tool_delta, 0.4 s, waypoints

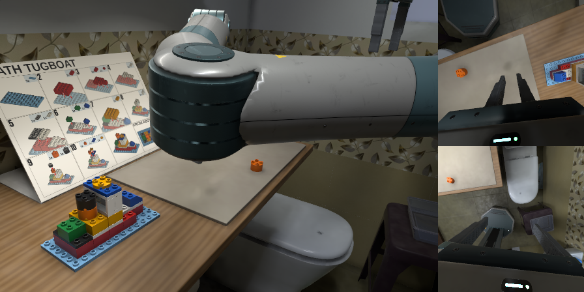R 470 63 955, 0 100 0, 73 0 68, 128. L -19 288 655, 0 100 0, -66 0 -75, 32. Camera 385, 2 38 93, 100 -5 0

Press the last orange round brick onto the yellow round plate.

R500500500500500500500 L514391523501501507510
